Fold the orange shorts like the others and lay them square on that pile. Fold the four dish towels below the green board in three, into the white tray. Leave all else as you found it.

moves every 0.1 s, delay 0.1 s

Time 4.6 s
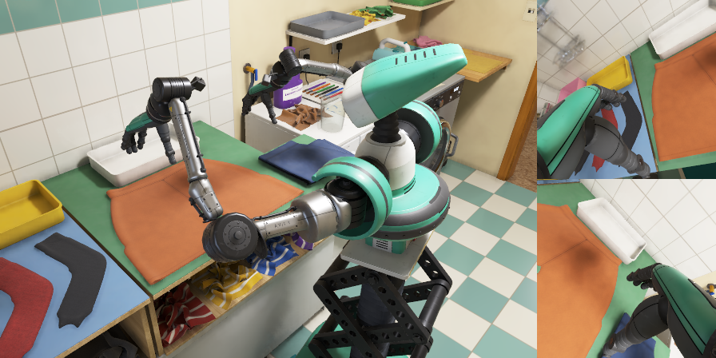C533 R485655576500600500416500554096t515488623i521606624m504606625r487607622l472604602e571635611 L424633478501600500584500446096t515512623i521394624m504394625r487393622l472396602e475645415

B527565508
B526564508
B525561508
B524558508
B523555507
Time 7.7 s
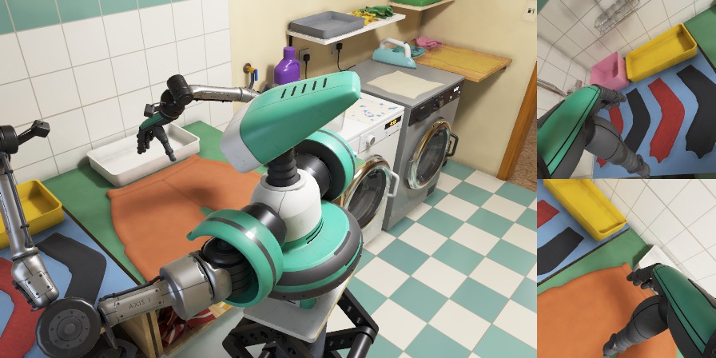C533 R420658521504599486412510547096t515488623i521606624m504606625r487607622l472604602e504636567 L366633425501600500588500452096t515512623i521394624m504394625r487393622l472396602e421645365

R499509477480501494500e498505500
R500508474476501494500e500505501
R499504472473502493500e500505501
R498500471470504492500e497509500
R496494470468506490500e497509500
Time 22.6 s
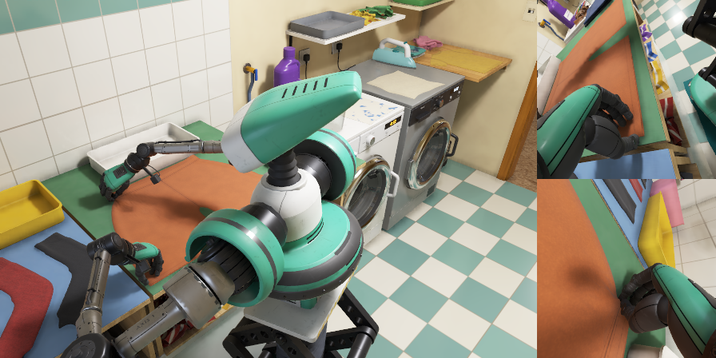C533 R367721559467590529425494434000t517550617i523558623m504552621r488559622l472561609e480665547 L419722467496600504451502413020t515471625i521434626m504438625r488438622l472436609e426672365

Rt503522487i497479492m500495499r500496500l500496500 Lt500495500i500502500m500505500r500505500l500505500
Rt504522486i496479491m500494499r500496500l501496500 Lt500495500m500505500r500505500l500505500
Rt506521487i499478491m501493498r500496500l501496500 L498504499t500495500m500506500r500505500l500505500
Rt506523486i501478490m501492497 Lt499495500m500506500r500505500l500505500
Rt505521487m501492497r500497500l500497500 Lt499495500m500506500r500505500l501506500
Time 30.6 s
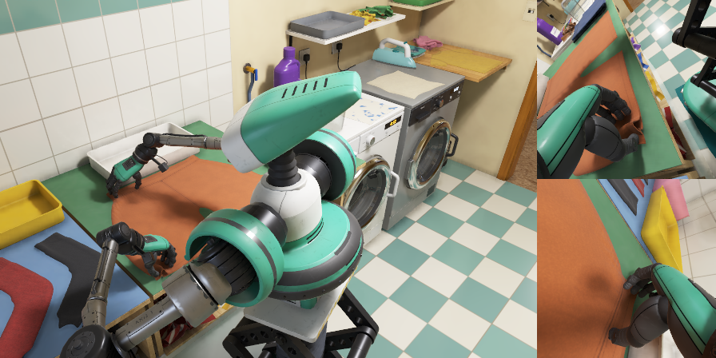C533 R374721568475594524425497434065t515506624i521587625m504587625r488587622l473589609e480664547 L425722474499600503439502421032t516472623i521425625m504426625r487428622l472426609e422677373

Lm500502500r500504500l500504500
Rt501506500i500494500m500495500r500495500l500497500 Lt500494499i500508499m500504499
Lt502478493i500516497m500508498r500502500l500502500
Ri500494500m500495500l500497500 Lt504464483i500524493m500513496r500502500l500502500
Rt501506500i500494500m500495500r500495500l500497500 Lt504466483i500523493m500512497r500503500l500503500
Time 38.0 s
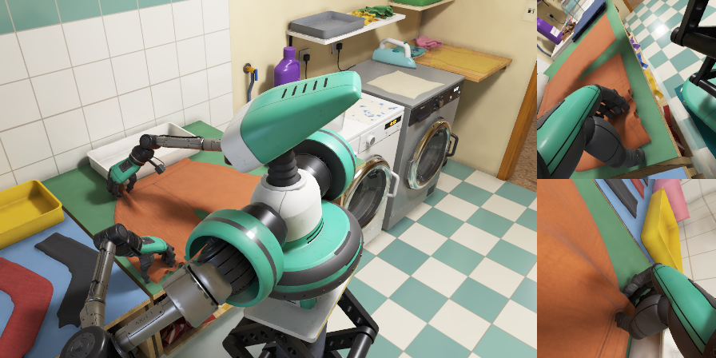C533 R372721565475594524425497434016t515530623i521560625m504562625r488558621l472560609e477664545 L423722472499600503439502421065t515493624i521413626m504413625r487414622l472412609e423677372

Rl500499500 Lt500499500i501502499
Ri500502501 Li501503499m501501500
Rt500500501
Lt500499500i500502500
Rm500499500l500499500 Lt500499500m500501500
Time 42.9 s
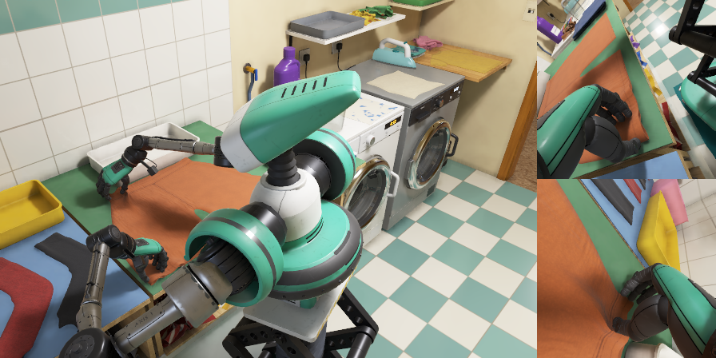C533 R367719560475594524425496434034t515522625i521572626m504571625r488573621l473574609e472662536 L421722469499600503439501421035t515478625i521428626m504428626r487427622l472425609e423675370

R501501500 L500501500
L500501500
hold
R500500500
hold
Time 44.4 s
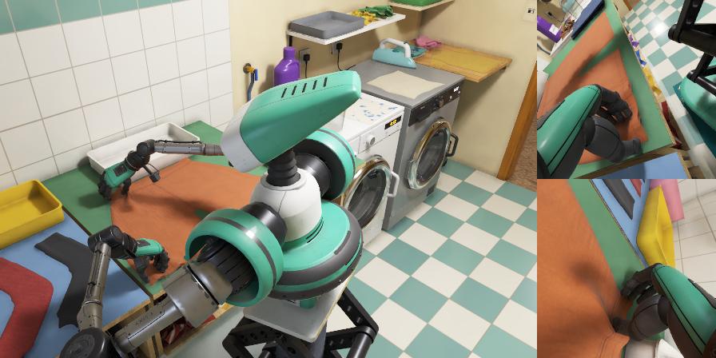C533 R368720561469589532422495438034t515522625i521572626m504571625r488573621l473574609e482669549 L421722469498600502439501421035t515478625i522429625m504428625r487427622l472425609e423676371

hold
R500500500 Li499499501
Lm500499500
R500501500
R500502500t501499499
R500503500 L500502500
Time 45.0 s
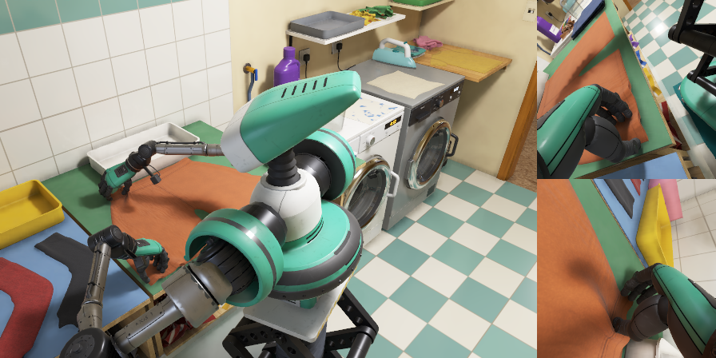C533 R368720561469589532422495438034t515522625i521572626m504571625r488573621l473574609e483669549 L421722469498600502439501421035t515478625i521429625m504428625r487427622l472425609e423676370

R500503500
R500503500t501499500
Lm499500500
R501503500 Li500498500m499500499
Rt502500501 L499503500
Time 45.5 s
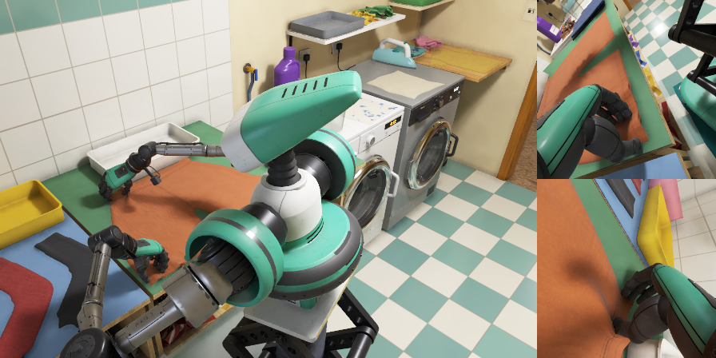C533 R368721561468589532422494438035t514521624i521572625m504571625r488573621l473574609e482669549 L421722469498600503439501421035t515478625i521429625m504428625r487427622l472425609e423676370

R500504501
L500502500m501500501
Li501498501
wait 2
Rt503500501 Li500497501
hold
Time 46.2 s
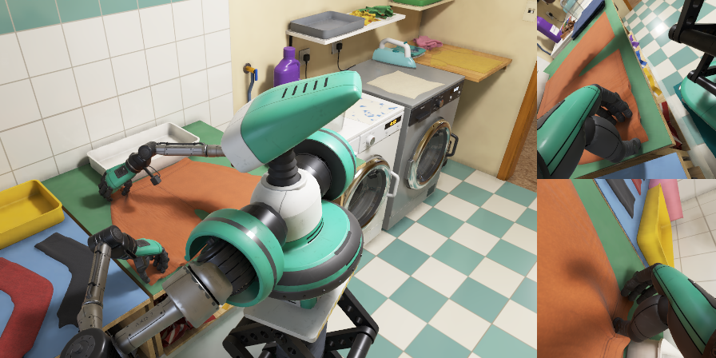C533 R368721561468589533421495438034t514522625i521572625m504571625r488573621l473574609e482669549 L421722469498600503439501421035t515478625i521429626m504428626r487427622l472425609e423676370

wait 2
Rt503499500 Li501497500m499500500
R500504501 L499503500500500500500
R500504501501499499500
R500504500501499498500 L500502500501500499500m500500499
Rt503499500
R500503500501500499500 L499503500501500499500
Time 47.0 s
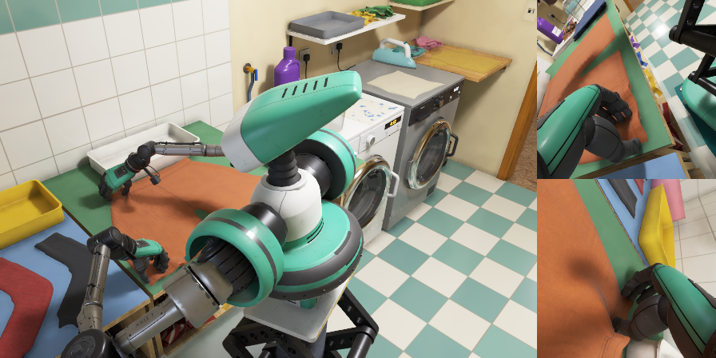C533 R368721561469589534422497438035t515522625i521572625m504571625r488573621l473574609e482669548 L421722469499600504439503421035t515478624i522427625m504428625r487427622l472425609e424676370

R501503501501500498500
L500503501500500499500m500500501
R500504500 Lt499501500i499499500
Li499500500
hold
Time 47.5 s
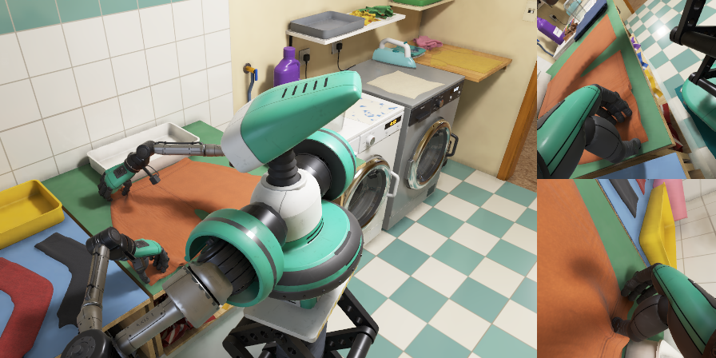C533 R368721560470589534422498438035t516521624i521572625m504571625r488573621l473574609e481668547 L421722469500600504439503421036t515479624i521427625m504428625r487427622l472425609e424676370

Rt501501500i501499500m500499500r500499500 Lt500499500m500502500r500502500
Rt500505500i501495500m500495500r500495500l500496500 L499502500t500495500i500505500m500505500r500506500l500505500
Rt499505500 Lm500505500
Rt499505500i500495500m500495500r500495500l500496500 Li500506500m500506500r500506500l500505500
Rt500505500i500494500m500495500r500495500l500495500 Lt500495500i500506500m500506500r500506500l500505500
Rt500505500i500494500m500495500l500495500 Lt500495500i500506500m500506500r500506500l500505500
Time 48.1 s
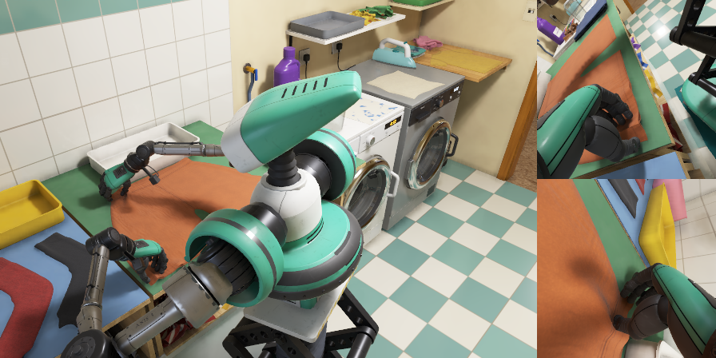C533 R367721560470589534422498438025t515526625i521569626m504565625r488566621l473569609e481668547 L421722469500600504439503421027t515476625i521433626m504435626r487435622l472431609e424676370

Rt500505500i500493500m500495500r500495500l500495500 Lt500495500i500506500m500506500r500506500l500506500
Rt500505500i500492499m500495500r500495500l500494500 Lt500494500i500506500m500506500r500506500l501506500
Rt500505500i501491499m500495500l500494500 Lt500494500i500506500m500506500r500506500l501506500
Rt500505500i501491499m500495500r500495500l500494500 Lt500493499i500506499m500506499r500506500l500506500
Rt500506500m500495500r500495500l500494500 Lt500493499i500507499m501507499r500506499l500506500
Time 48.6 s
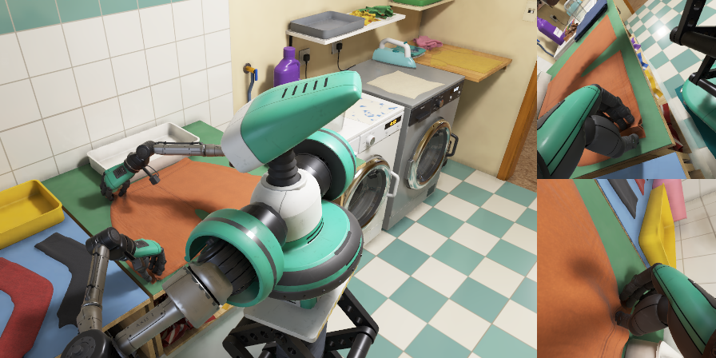C533 R367721560470589534422497438012t514533625i521562626m504558625r488559621l472560610e481668547 L421722469500600505439504421012t515470625i521441626m503443626r487444622l473441610e424676370

Rt501506499i500492499m500495500r500495500l500494500 Lt500493500i500506500m501506500r500506499l500506500
Rt501506499i500492499m500495500r500495500l500494500 Lt500495500m500506500r500506500l500506500
Rt501506500i500492499m500495500r500495500l500494500 Lt500494500i500506500m500506500r500505500l500506500
R501504502i500492499m500495500r500495500l500494500 Lt500491499i500507499m500506499l500505500
Rt500506500i500496499m500494500r500495500 Lt500496499i500508498m500502499
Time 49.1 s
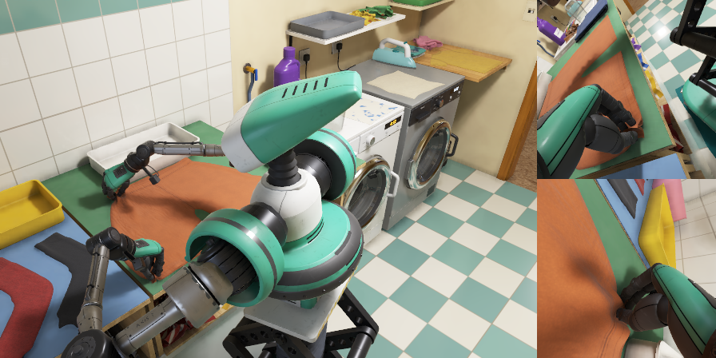C533 R368720560470589534422498438002t514537626i521557627m504552626r487552622l472551610e481668548 L421722469500600505439504421004t515466626i521447626m504449627r487452622l472450610e424676370

Rt501508498i500493498m500497499r500495500 Lt502481494i499510496m501507497
R501505502t503526490i499484494m500493496 Lt504464484i498519492m501512494
Rt506542478i498475489m501488492 L499502500t507451472i497526486m502516491
Rt508548471i497471486m501485491 Lt507452471i497527486m502516491
R501504502 L499502500
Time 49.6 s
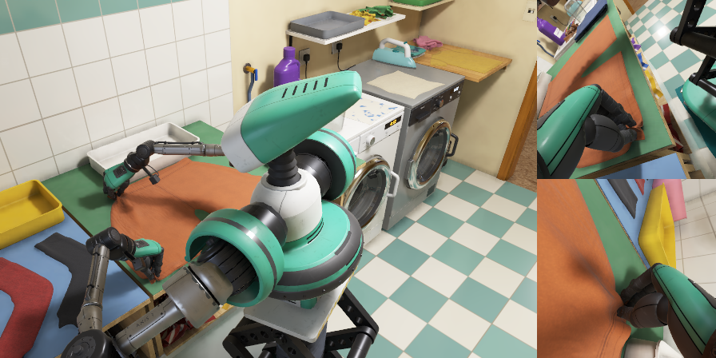C533 R368720560470589534422498438000t514542625i521556627m503551626r487547622l472549610e481668548 L421722469500600505439504421000t515463625i521449626m503450626r487453622l472451610e424676370

Rt507544472
Ri497471485
L500503500m502516491
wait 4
L500502499
hold
hold
R501499501 L500497500
R502494501 L500492500
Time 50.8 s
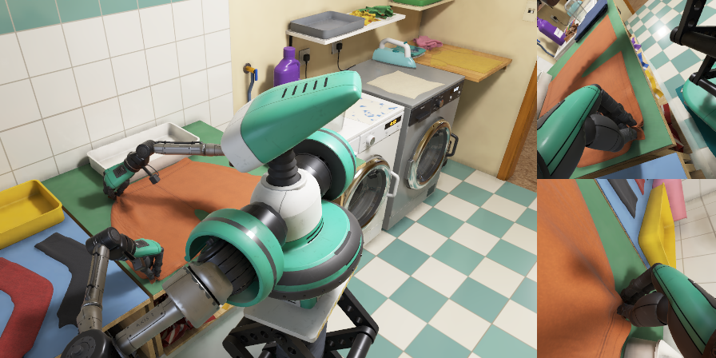C533 R368720561471589534422498438000t516543624i522556627m505552627r487547622l472549610e481668548 L421722469500600505439504421000t515463625i522449626m504450627r487453622l472451610e424676370

R502489501 L500485501t507453472
R502484500499499501500t505537478i497475488m500486492 L502481501499501501500
R503482501498499502500t503530484i497479491m500488494 L503480502497502503500
R504483503498498502500t502523490i498483494m500491496 L504481504496502504500
R505485504498498503500t501522491i497484494 L505481505495502504500
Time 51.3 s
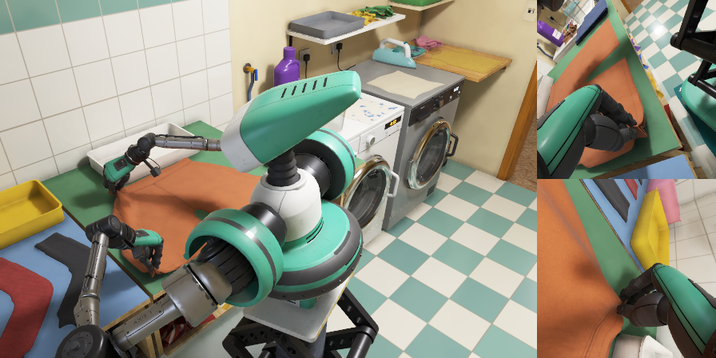C533 R369712561468589532423496436000t517543624i525555627m505551626r487547622l472549610e484666552 L422712470496600501437499422000t515463625i522449626m504450627r487453622l472451610e421674372

R505486505497498503500 L506482506495502504500
R505490504497498502500 L506486505496502503500
R504493503t501522490 L504490504497501502500
R502497501i498483493 L502495502
hold
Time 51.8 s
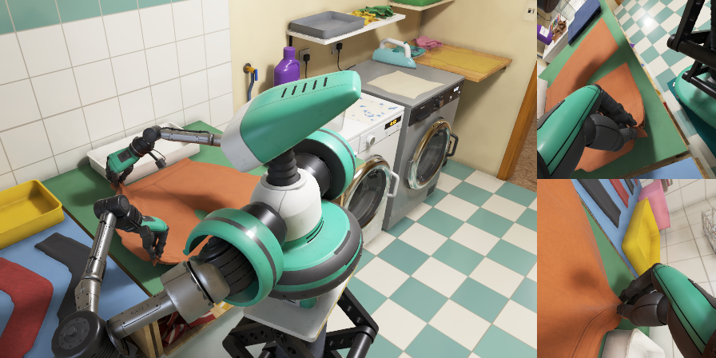C533 R371707563465589528425491434000t516543625i522556627m505550626r487547622l472549610e487666555 L424706473491599495436490424000t515463625i522449626m504450627r487453622l472451610e418672378

hold
hold
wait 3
R502497502500499501500 L504495503499501501500
R504495503 L508490507
R506494505499499501500 L512485512499501502500
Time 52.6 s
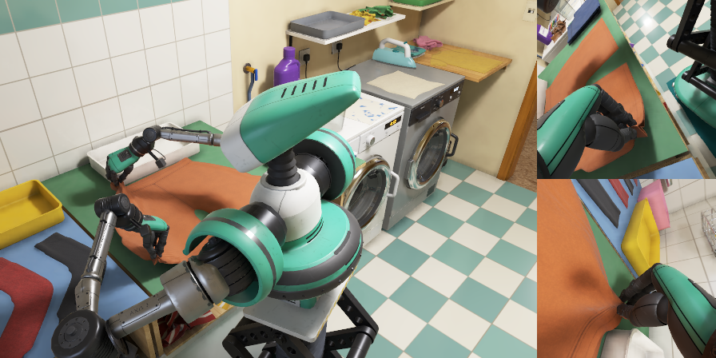C533 R371707563464589528425490434000t516543625i522556627m505550626r487547622l472549610e488666556 L425704473491599494435490425000t515462625i522449626m504450627r487453622l472451610e417672380

R507493506499499501500 L514483514498501502500
R508493508499499501500 L515482515498501502500
R508493507499499501500 L515482515498501502500
R508493507499499501500 L515482515498502501500
R507492507499498501500 L515483515499502501500
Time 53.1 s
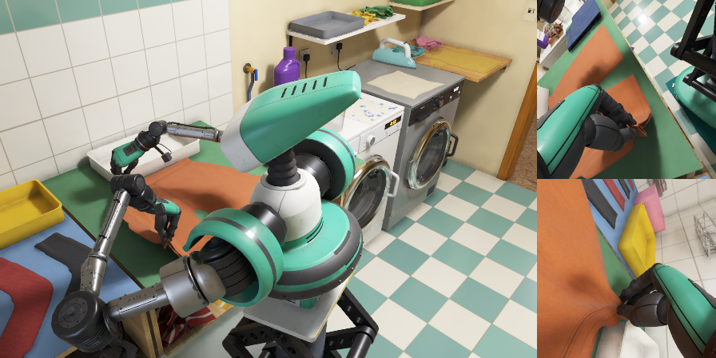C533 R375703567462589526427488433000t516543625i522556627m505550626r487547622l472549610e492666559 L432695481487599491434485427000t515462625i522449626m504450627r487453622l472451610e413670393

R507492507499498501500 L516483515499501502500
R508492507499499501500 L516483515498501502500
R508493507499499502500 L515483516498501502500
R508493508 L515483516498501502500e496487526
R508492508499499501500 L516484516
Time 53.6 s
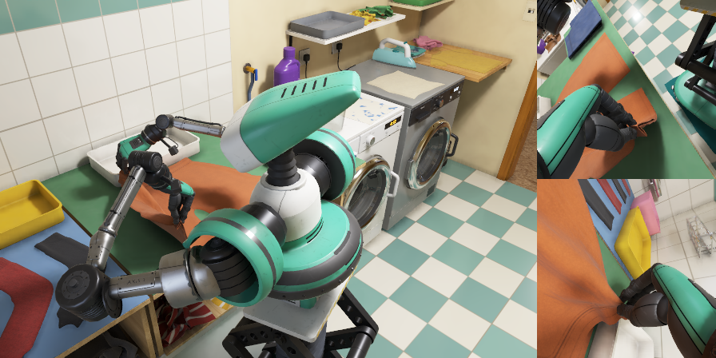C533 R379699570459588523429485431000t516543625i522556627m505550626r487547622l472549610e496666562 L440686490484598488433480429000t515462625i522449626m504450627r487453622l472451610e410665408

R508491508499500501500 L516483516499500501500
R508492507499500501500e508496506 L516482515498500502500
R509492508498500501500 L516483515498500502500
R509491509498500501500 L516484516499500502500
R508492509499500501500 L516484517499500502500
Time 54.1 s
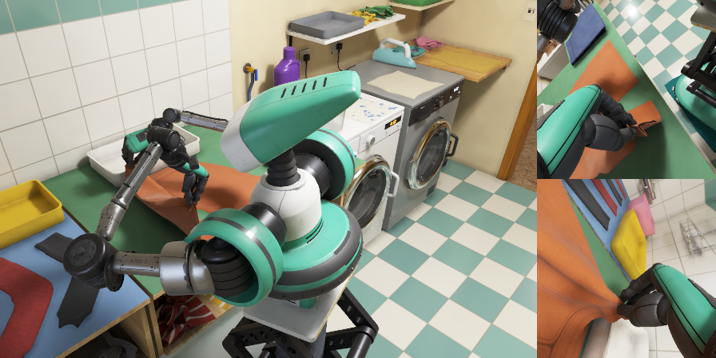C533 R384694576457588520430481432000t516543625i522556627m505550626r487547622l472549610e501665565 L450676499480597485433475430000t515462625i522449626m504450627r487453622l472451610e411658423

R508493508499500502500 L516484517498500502500
R509494508 L517486517498500502500
R510494510498500501500 L517489517498500502500e507479521
R510495509498500501500 L518490517e507474518
R510497509499500502500 L518491517499500501500e509479519
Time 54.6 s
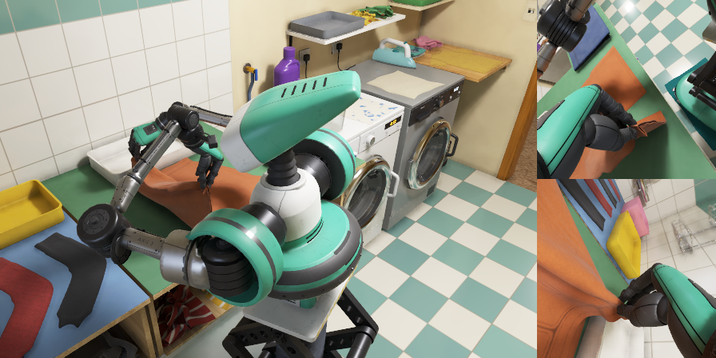C533 R388691580455587518430478432000t516543625i522556627m505550626r487547622l472549610e505665567 L458669508477595481434471431000t515462625i522449626m504450627r487453622l472451610e415647436

R509498509499500502500 L518493518499500502500
R510497511498500501500 L518494518499500502500
R511498510498500501500 L519495518499500501500
R510498509498500502500 L518495518499500501500
R509499508 L516496516e513487516
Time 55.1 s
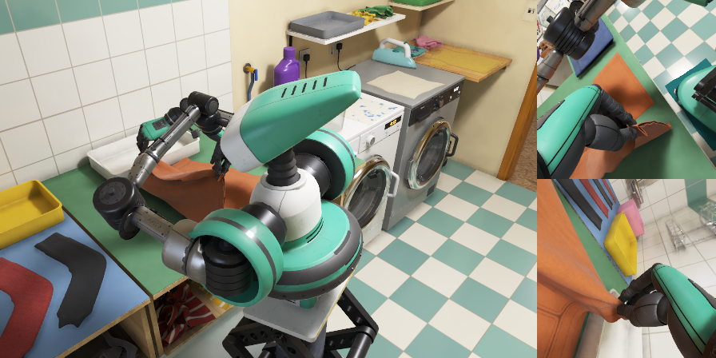C533 R394690585452586516431474433000t516543625i522556627m505550626r487547622l472549610e510666569 L467666518475594479435467432000t516462625i522449626m504450627r487453622l472451610e423641449

R507499507499500501500 L513497512500500501500i496528485e510484510
R505499505 L509499509e508487507
L505499505
L502499501500500500500
R500501500
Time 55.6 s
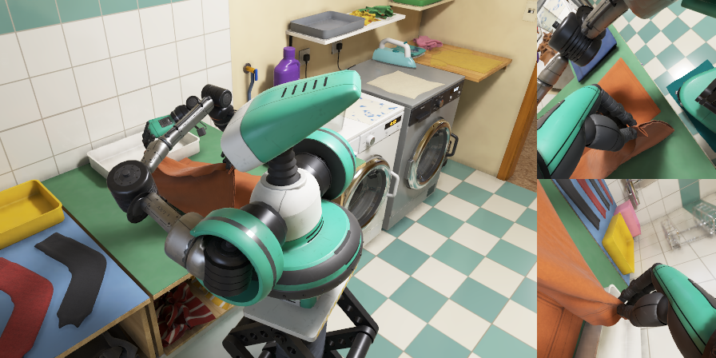C533 R396690588451586515431472433000t516543625i522556627m505550626r487547622l472549610e512666570 L473665523474594478435466432000t516462625i522449626m504450627r487453622l472451610e426636452

hold
hold
hold
R501498499 L500499499
L500498499
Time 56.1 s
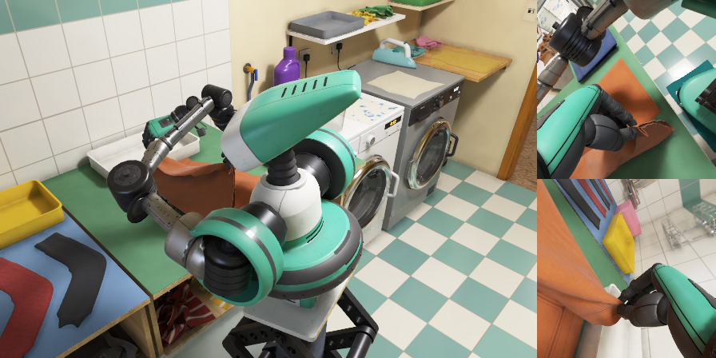C533 R396690588451586515431472433000t516543625i522556627m505550626r487547622l472549610e512666570 L473665523474594478435466432000t516462625i522449626m504450627r487453622l472451610e426636452

hold
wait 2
R500500499
L500500499
R499499498 L499500498 B500499500
R498499497 L498499497 B499497500
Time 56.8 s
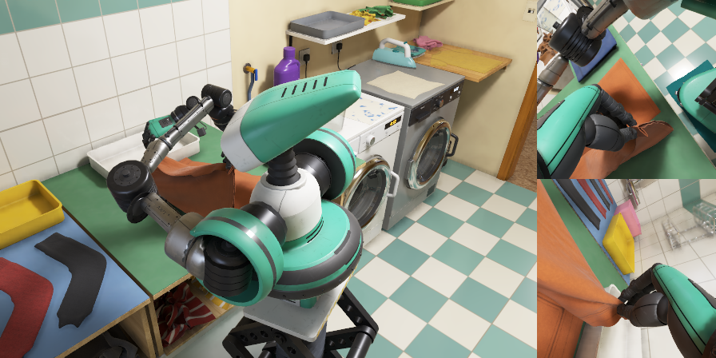C533 R396690588451586515431472433000t516543625i522556627m505550626r487547622l472549610e512666570 L472665523474594478435466432000t516462625i522449626m504450627r487453622l472451610e426636452

R497499497 L498499497 B499496500
R497500497 L498500497 B499495500
R497500496 L497500496 B498494500
R495500495 L495499495 B498494500
R495499494 L495499494 B498493500
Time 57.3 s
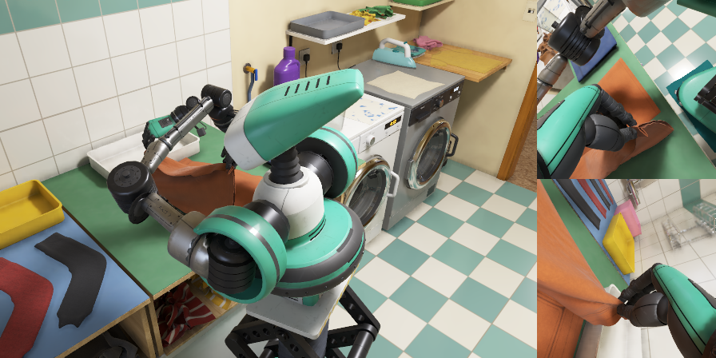C533 R396690588451586515431472433000t516543625i522556627m505550626r487547622l472549610e512666571 L472665523474594478435466432000t516462625i522449626m504450627r487453622l472451610e426637452

R494499494 L494499493 B498492500
R493499493 L494499493 B497491500
R493499493 L494500493 B497490500
R493499492 L493500492 B497489500
R492499491 L492499492 B497488500
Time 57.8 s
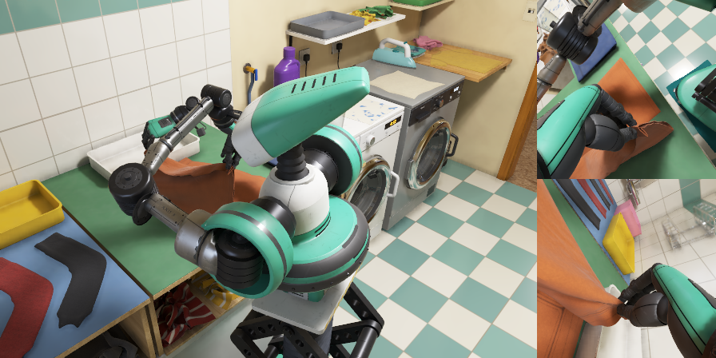C533 R396690588451586515431472433000t516543625i522556627m505550626r487547622l472549610e513666574 L472665523474594478435466432000t516462625i522449626m504450627r487453622l472451610e427638452

R491499491 L491499491 B497488500
R491499491 L491499490 B496487500
R491500490 L490499490 B496487500
R491500489e494497498 L491499490 B496486500
R490499489 L490500489 B496485500
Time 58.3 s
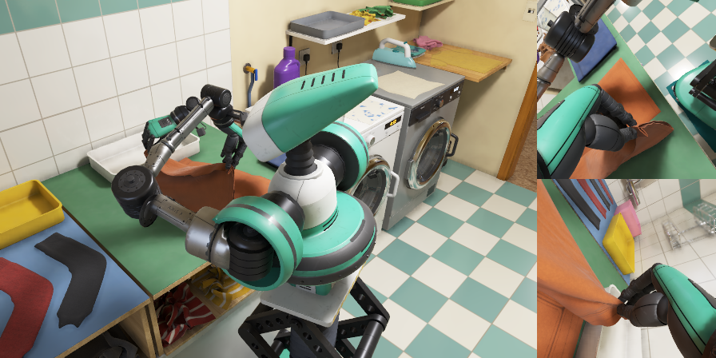C533 R396690588451586515431472433000t516543625i522556627m505550626r487547622l472549610e515666577 L472665523474594478435466432000t516462625i522449626m504450627r487453622l472451610e429639451

R489499489 L489500489e494499488 B496485500
R489499489 L489499489 B496485500
R489500488 L489499488 B496484500
R488499487 L489499487 B495484500
R489499488 L489500488 B495484500
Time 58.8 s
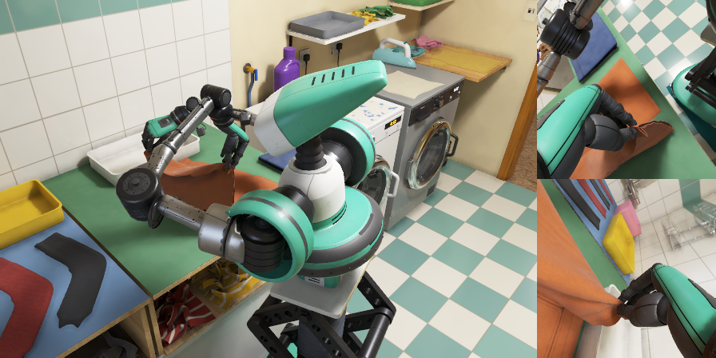C533 R396690588451586515431472433000t516543625i522556627m505550626r487547622l472549610e516665581 L472665523474594478435466432000t516462625i522449626m504450627r487453622l472451610e431640450

R489499488 L489500488 B495484500
R488499488 L488499488 B496484500
R488500488 L488499488 B496484500
R488500487 L488499488 B495483500
R488500488 L489500488 B495483500
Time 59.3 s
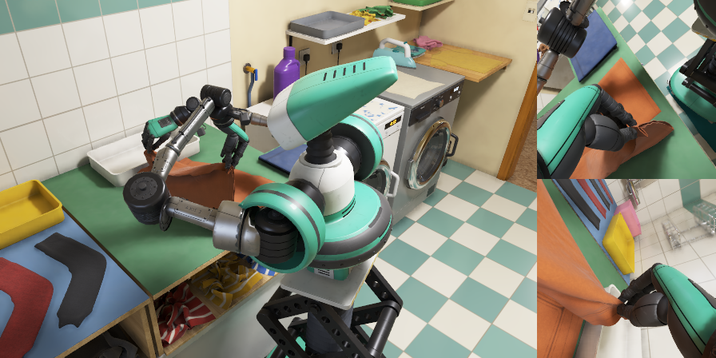C533 R396690588451586515431472433000t516543625i522556627m505550626r487547622l472549610e516665584 L472665523474594478435466432000t516462625i522449626m504450627r487453622l472451610e435642450

R489499488 L490499488 B496484500
R489499488 L489499488 B496484500
R488500488 L488500488 B495484500
R489500488 L489500488 B495485500
R491499489 L490499489499500501500 B496486500
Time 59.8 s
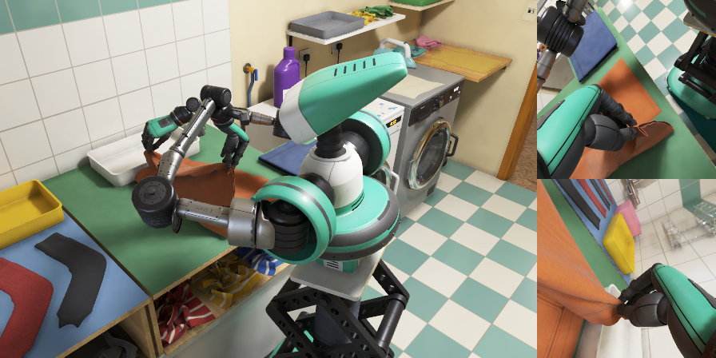C533 R396690588451586515431472433000t516543625i522556627m505550626r487547622l472549610e517664585 L472665523474594478435466432000t516462625i522449626m504450627r487453622l472451610e440644449

R490499489 L490499489e498498486 B496486500
R489500489 L490499490 B496486500
R490499490 L491499490 B496486500
R492499491 L492500490 B497487500
R492499491 L492500491 B497488500
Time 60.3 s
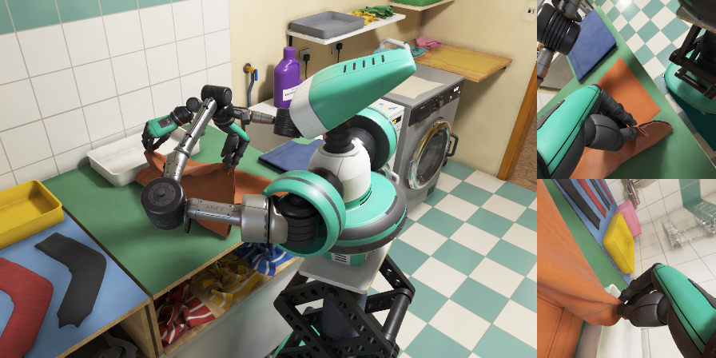C533 R396690588451586515431472433000t516543625i522556627m505550626r487547622l472549610e517662586 L473665523473594477435465432000t516462625i522449626m504450627r487453622l472451610e445645448

R492500492 L491499492 B497489500
R492500491 L492499492 B497490500
R493499492 L493499492 B497490500
R494499493 L494499493 B497491500
R495499494 L495500494 B498492500
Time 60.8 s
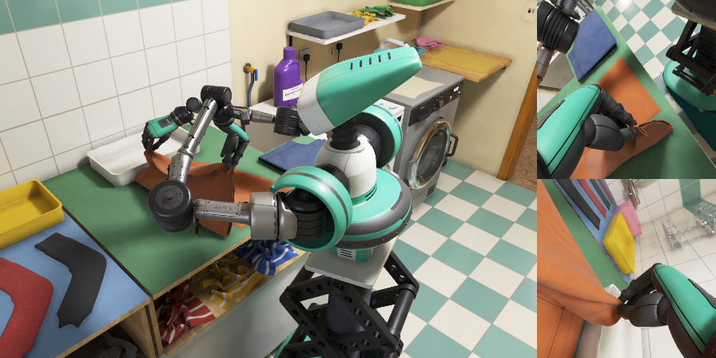C533 R396690588451586515431472433000t516543625i522556627m505550626r487547622l472549610e517661585 L472665523473594477435465432000t516462625i522449626m504450627r487453622l472451610e449646447

R495499495 L496500495 B498493500
R495500495 L496499495 B498493500
R497500496 L496499496 B499495500
R498499497 L498499497 B499496500
R497500497 L498500497 B499497500
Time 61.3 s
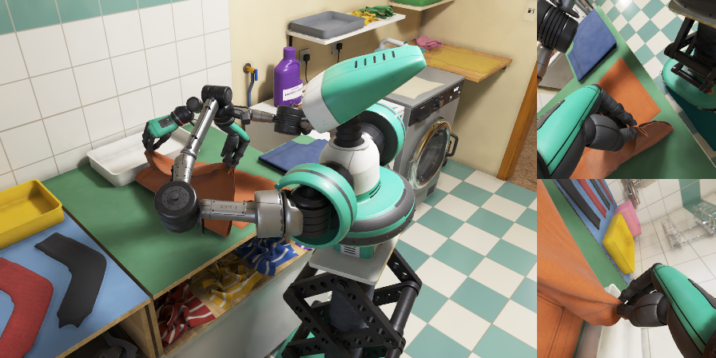C533 R397690588451586515431472433000t516543625i522556627m505550626r487547622l472549610e517660585 L473665523473594477435465432000t516462625i522449626m504450627r487453622l472451610e451646447

L498500497 B499497500
R500499499
R500499500
hold
hold
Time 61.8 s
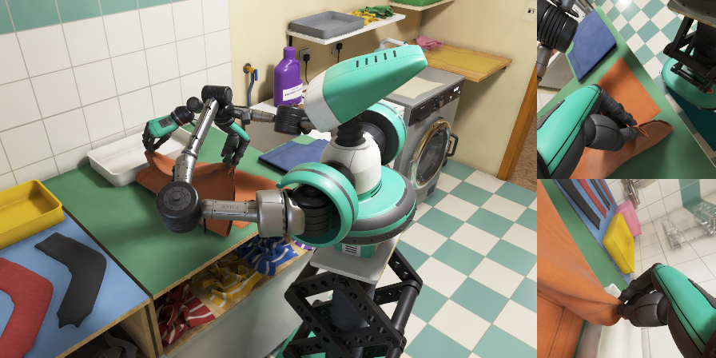C533 R396690588451586515431472433000t516543625i522556627m505550626r487547622l472549610e517659584 L473665523473594477435465432000t516462625i522449626m504450627r487453622l472451610e451646447

hold
hold
hold
hold
hold
hold
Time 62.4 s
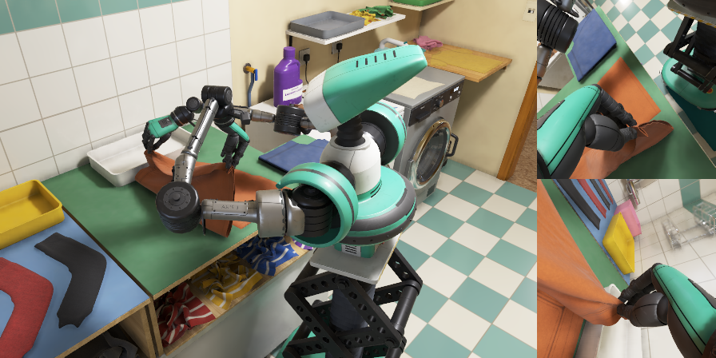C533 R396690588451586515431472433000t516543625i522556627m505550626r487547622l472549610e517659584 L473665523473594477435465432000t516462625i522449626m504450627r487453622l472451610e451646447

hold
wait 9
R503501502 L504503504499500501500
R505503505499500501500 L509507509
R507505508 L513510514498500502500
R508506508499500501500 L516512517498500503500
